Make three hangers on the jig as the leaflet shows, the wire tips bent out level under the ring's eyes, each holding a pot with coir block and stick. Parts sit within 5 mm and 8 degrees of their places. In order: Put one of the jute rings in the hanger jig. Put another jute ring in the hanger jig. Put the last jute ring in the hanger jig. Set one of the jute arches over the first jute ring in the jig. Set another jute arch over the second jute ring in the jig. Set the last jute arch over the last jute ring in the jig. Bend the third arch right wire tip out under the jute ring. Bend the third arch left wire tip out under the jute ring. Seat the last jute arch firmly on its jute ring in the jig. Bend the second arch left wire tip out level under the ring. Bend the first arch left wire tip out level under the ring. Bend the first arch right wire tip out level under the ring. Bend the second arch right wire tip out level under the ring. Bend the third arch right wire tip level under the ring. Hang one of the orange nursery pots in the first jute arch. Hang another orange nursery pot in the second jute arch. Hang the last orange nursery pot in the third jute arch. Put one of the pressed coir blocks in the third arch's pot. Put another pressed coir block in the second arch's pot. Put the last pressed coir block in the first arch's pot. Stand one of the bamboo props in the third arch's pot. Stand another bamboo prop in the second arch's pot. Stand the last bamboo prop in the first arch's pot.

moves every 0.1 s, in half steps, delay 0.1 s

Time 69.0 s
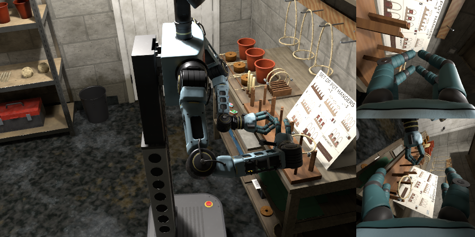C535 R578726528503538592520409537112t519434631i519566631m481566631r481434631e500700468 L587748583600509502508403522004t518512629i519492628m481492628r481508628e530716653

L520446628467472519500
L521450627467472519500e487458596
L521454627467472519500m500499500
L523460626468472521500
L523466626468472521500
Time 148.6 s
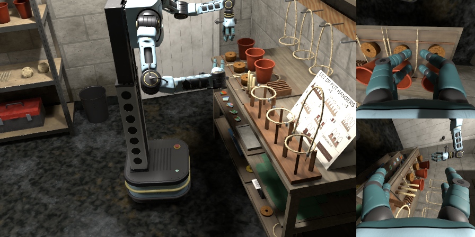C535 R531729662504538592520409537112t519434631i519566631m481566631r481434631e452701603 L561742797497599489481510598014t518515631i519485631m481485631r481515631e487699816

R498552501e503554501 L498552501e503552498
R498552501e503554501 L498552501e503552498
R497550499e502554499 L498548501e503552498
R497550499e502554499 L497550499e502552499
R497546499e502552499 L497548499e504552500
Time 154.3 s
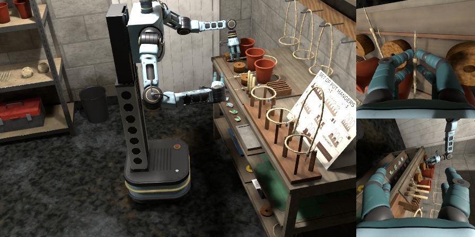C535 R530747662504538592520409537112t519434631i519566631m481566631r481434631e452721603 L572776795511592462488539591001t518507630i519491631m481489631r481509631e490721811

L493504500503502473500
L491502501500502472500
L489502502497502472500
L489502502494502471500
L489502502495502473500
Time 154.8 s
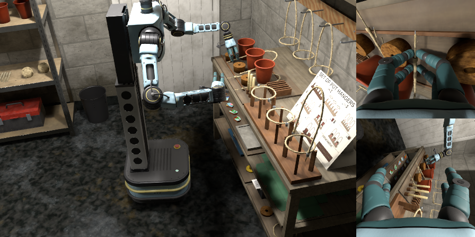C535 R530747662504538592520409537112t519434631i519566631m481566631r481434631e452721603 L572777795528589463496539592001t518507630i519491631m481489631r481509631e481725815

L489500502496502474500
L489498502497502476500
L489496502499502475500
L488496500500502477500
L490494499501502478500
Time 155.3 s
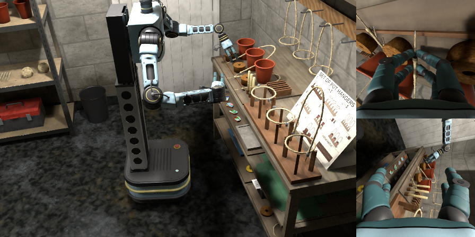C535 R531747662504538592520409537112t519434631i519566631m481566631r481434631e452721603 L570777796543582461505541591000t518507630i519491631m481489631r481509631e471728817

L492492498502502480500
L494488497506502483500
L495486496507504484500
L495486496509504483500
L495486496509504483500
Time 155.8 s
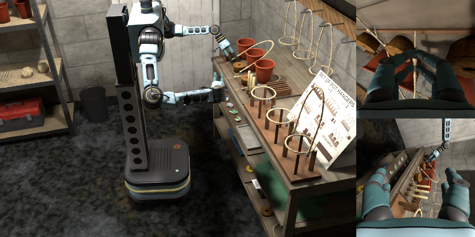C535 R531747662504538592520409537112t519434631i519566631m481566631r481434631e452721603 L569775795553576463512536592000t518507630i519491631m481489631r481509631e464729819

L495486496506504483500
L495490496505506481500
L496494498502508476500
L495500499498510473500
L496502500496512470500
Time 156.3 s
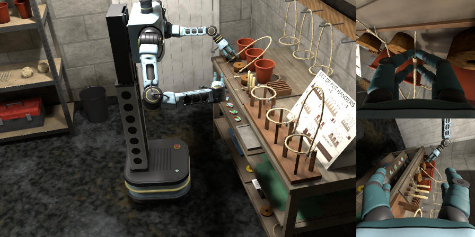C535 R531747662504538592520409537112t519434631i519566631m481566631r481434631e452721603 L569773794562569462522531593000t518507630i519491631m481489631r481509631e458730820

L491502501496510465500
L485502502496506461500
L478502502496502458500
L474500504497500455500
L473494502499498454500
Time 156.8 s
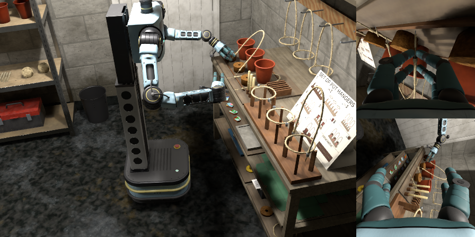C535 R531747662504538592520409537112t519434631i519566631m481566631r481434631e452721603 L567773794574552457533527590000t518507630i519491631m481489631r481509631e451732817

L472486503500498453500
L475464501501492458500
L480430502502486468500
L486400504503480477500
L489382502503478482500
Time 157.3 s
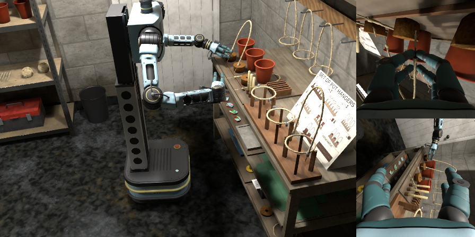C535 R531747662504538592520409537112t519434631i519566631m481566631r481434631e452721603 L562764795589528463533516593000t518508630i519491630m481489631r481509631e438736810

L491374493502480483500
L496372481502480483500e476514468
L502384460502484483500e494540427
L511404431503488485500e513554395
L519426403504492486500
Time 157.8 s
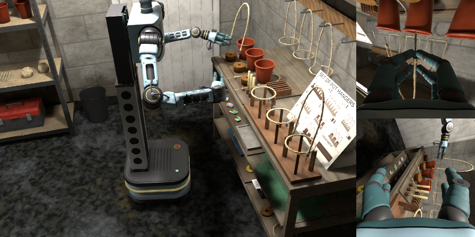C535 R530747662504538592520409537112t519434631i519566631m481566631r481434631e452721603 L562740790595519475523512597000t518508630i519491630m481489631r481509631e434740802

L525446381503498489500
L528460370502502487500
L529472364504508486500e542522413
L531482371504516484500e539514447
L530494385507522480500
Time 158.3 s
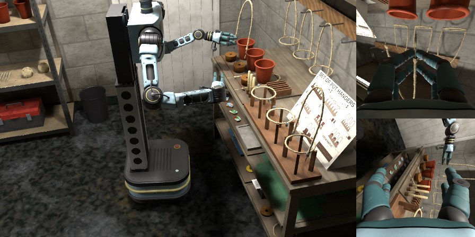C535 R531747662504538592520409537112t519434631i519566631m481566631r481434631e452721603 L568732764596511474526507596000t518508630i519491630m481489631r481509631e442746782

L524502407506524478500
L518508432505522481500
L510510457504516486500
L504506479
L500504493
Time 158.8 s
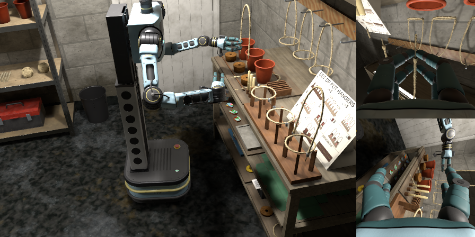C535 R531747662504538592520409537112t519434631i519566631m481566631r481434631e452721603 L572732749592501462538500592000t518508630i519491630m481489631r481509631e448746788

hold
L498500501
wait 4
L498498504
hold
hold
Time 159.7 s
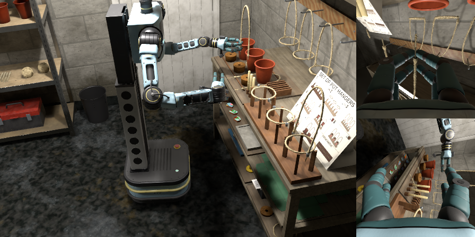C535 R531747662504538592520409537112t519434631i519566631m481566631r481434631e452721603 L572732749592501461539500592000t518508630i519491630m481489631r481509631e448746789

hold
hold
B501496500
B502489500
B503482501
B504475501
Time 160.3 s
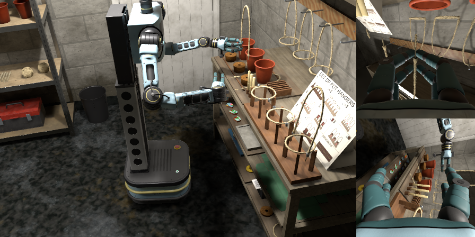C535 R531746659504539592520409537112t519434631i519566631m481566631r481434631e453721601 L573732747592500461539500592000t518508630i519491630m481489631r481509631e449746787

B506467501
B507461501
B508456501
B509450501
B509445501
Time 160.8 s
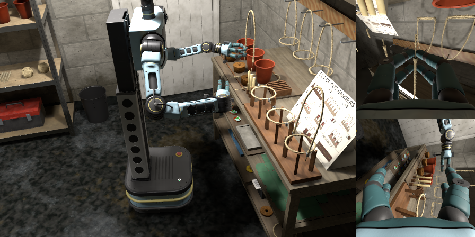C535 R536747636503539592520409537112t519434631i519566631m481566631r481434631e458721576 L577732724592501462538500592000t518508630i519491630m481489631r481509631e453746762

B510442501
B511439501
B511436502
B511435502
B512434502
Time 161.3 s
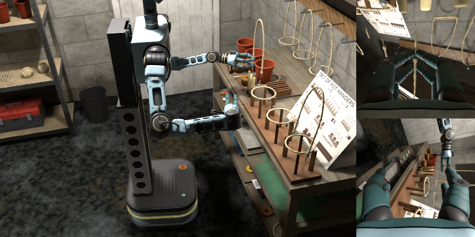C535 R542747602503538592520409537112t519434631i519566631m481566631r481434631e464721542 L583732690593501462538500593000t518508630i519491630m481489631r481509631e458746728

B512435501
B511436501
B511438502
B510440502
B510444501
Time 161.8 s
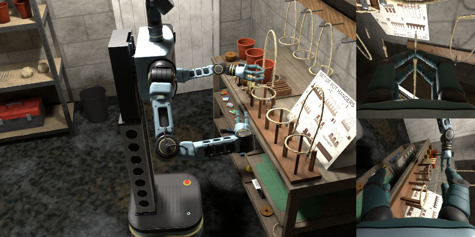C535 R549747567502538592520409537112t519434631i519566631m481566631r481434631e472721507 L589732655593501463537500593000t518508630i519491630m481489631r481509631e464746693

B509449501
B508454501
L499500505500502500500 B507459501
B506465501
B505472501
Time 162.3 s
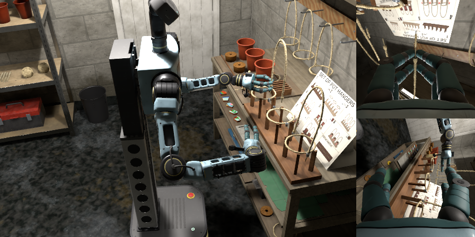C535 R553747545502538592519409537112t519434631i519566631m481566631r481434631e476721486 L593732633593501463537500593000t518508630i519491630m481489631r481509631e468746673

L498500504500500500500 B504480501
B502487500
B501494500
hold
hold
